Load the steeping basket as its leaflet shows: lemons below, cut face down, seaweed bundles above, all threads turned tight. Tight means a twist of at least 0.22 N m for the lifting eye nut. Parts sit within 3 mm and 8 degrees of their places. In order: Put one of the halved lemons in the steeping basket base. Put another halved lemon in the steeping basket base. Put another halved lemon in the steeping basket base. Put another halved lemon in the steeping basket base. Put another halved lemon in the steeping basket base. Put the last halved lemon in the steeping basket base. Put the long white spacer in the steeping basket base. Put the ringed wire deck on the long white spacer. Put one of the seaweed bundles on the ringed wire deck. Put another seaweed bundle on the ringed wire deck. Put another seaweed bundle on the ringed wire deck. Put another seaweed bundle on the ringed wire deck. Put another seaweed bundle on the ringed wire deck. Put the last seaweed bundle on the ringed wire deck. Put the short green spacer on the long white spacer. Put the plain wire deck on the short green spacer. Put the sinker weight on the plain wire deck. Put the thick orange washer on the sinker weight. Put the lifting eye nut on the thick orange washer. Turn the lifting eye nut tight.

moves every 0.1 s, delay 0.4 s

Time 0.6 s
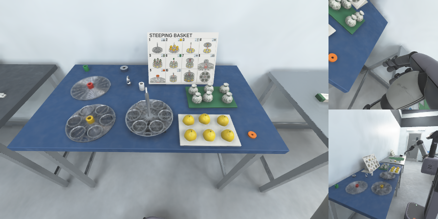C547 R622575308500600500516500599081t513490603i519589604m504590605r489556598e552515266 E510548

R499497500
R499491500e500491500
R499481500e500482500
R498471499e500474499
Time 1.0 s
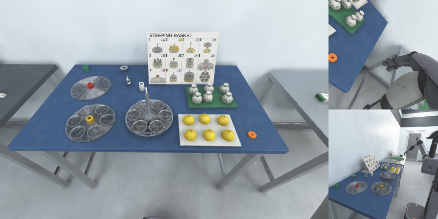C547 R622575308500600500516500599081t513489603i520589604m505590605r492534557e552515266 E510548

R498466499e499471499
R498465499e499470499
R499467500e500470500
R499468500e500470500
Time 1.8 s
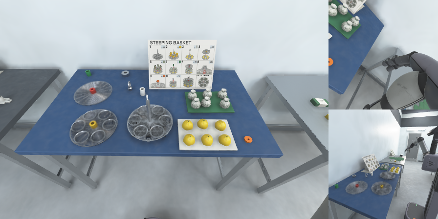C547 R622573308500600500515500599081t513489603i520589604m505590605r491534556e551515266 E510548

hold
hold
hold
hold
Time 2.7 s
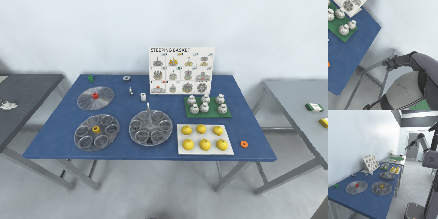C547 R622575308500600500516500599081t513489603i520589604m505590605r491534556e552515266 E510548

B552529529
B555530531
B553530531
B548527528
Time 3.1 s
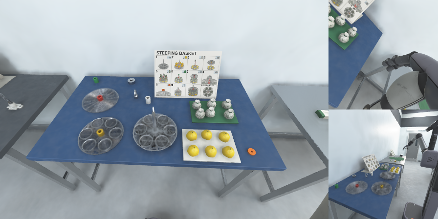C547 R622575308499600501515499599081t513489603i520589604m505590605r491534555e552515265 E510548

B540522523
R499498496 B529515517
B515508509
hold
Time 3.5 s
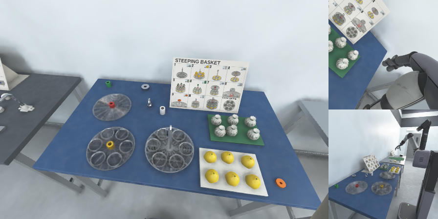C547 R622575308500600500515500599081t513489603i520589604m505590605r491534555e553515262 E510548

hold
hold
hold
hold
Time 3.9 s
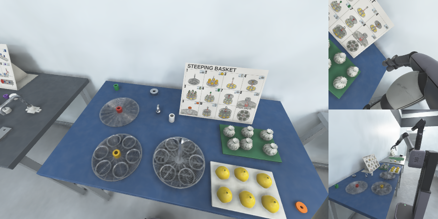C547 R622575307500600500516500599081t513489603i520589604m505590605r491534555e552515264 E510548

hold
hold
hold
hold
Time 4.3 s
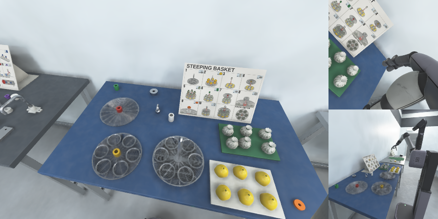C547 R622575308500600500516500599081t513489603i520589604m505590605r491534555e552515266 E510548

hold
hold
R498500500
R496501502500499501500
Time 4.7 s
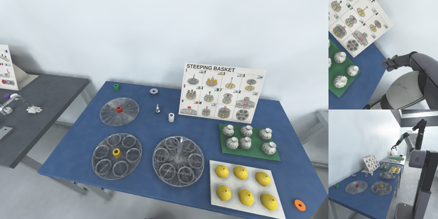C547 R622575308500600500515500599081t513489603i520589604m505590605r491534555e552515266 E510548

R491504506500497504500
R485508511499495507500e507501499
R478512516499492511500e510501499
R471515520498490514500e513501498
R463517524498488517500e515502498
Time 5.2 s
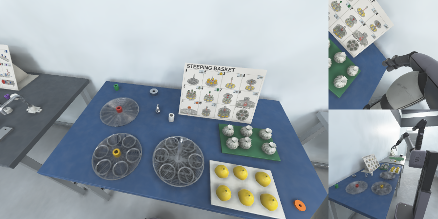C547 R622575308499600500515500599081t513489603i520589604m505590605r491534555e552515266 E510548

R454517527497485520500e518503497
R446515529497483523500e520504497
R439512528496480525500e523505496
R433510525496478527500e526506496
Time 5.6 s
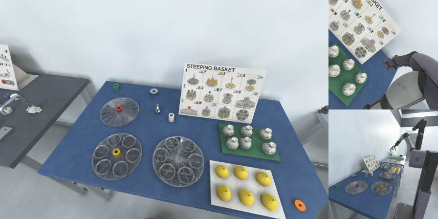C547 R616579312490599499508502600081t513489603i520589604m505590605r491534555e554515266 E510548

R428509518495475529500e530509496
R425510510493473531500e535512496
R424510500492470532500e540517496
R426508491492468532500e544521495
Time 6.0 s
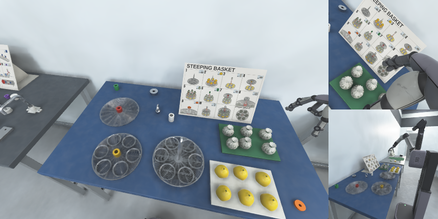C547 R601584320469595491491506599081t513489603i520589604m505590605r491534555e559516265 E510548

R430505482493466530500e546526495
R436502475493465527500e547530493
R444498470495465523500e547534492
R453494467497466519500e547537489
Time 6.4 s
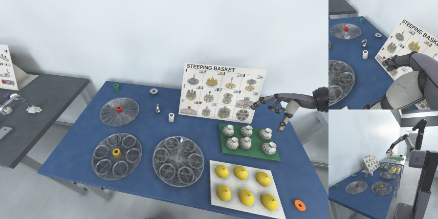C547 R578587323446580473462506592081t513489603i520589604m505590605r491534555e569519264 E510548

R464489466501468515500e545539486
R476488466504470509500e543541483
R487492468507474500500e540542480
R498498472509480491500e536542478
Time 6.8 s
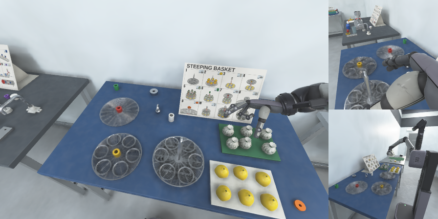C547 R556587315441557443428495569081t513489603i520589604m505590605r491534555e586530262 E510548

R507504479512488482500e532541475
R516506488515496477500e528540473
R523506496518504473500e525540470
R531503504521512472500e521537469
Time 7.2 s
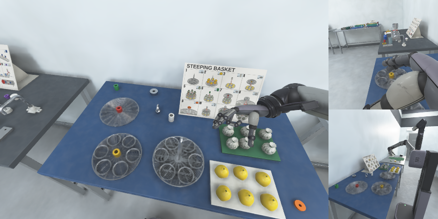C547 R549585305455553429412487546081t513489603i520589604m505590605r491534555e596539259 E510548

R537500509522519473500e518535466
R543495512523525474500e514530466
R547490513523528476500e511527466
R550486512522531478500e509527466
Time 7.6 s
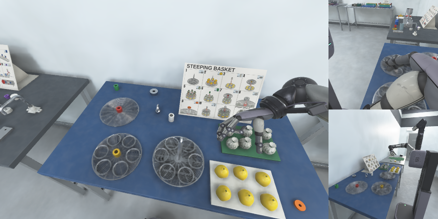C547 R553587300474570434407500536081t513489603i520589604m505590605r491534555e605552251 E510548

R552482510521532481500
R552480507520532483500
R550479503518531485500
R546479500516528488500
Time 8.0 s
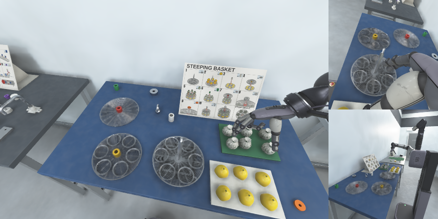C547 R565587304484589457419513557081t513489603i520589604m505590605r491534555e610562241 E510548

R540480498514525490500
R533483497512520492500
R526486496509516494500
R518490497506511496500
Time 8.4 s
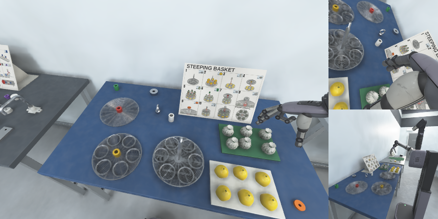C547 R582582308491598482445510583081t513489603i520589604m505590605r491534555e612568232 E510548

hold
R504497499502503498500
hold
hold
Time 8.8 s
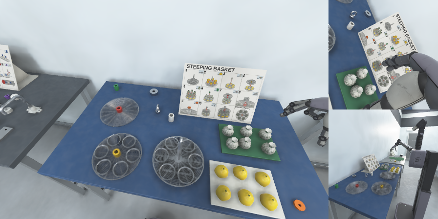C547 R593577308498600497467502594081t513489603i520589604m505590605r491534555e612572226 E510548

hold
hold
hold
hold
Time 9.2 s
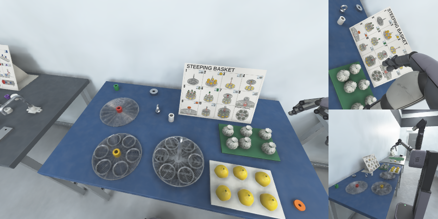C547 R596576307500600500473500596081t513489603i520589604m505590605r491534555e612573224 E510548

R498499501
hold
hold
R498499500
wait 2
R497508500t500505501i500492501m500495500
R495518500500499500500
R493534500499497500500t500504501m500495500
R492546500499496500500t500505500i500498500m500495500
R490557500500495500500t500504501i500499500m500499500
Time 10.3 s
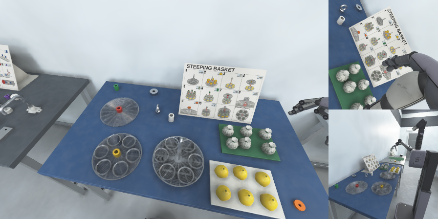C547 R596575307500600500473500596081t513489603i520589604m505590605r491534555e612573224 E510548

R488564500500495500500t500515502i500493501m500494500r500500498
R487567500500495500500t500504501i500498500m500498500r501500500
R487569500500495500500t500513501i500494501m500493500r500500498
R487569500500495500500t500497499i500501500m500498500r500500501
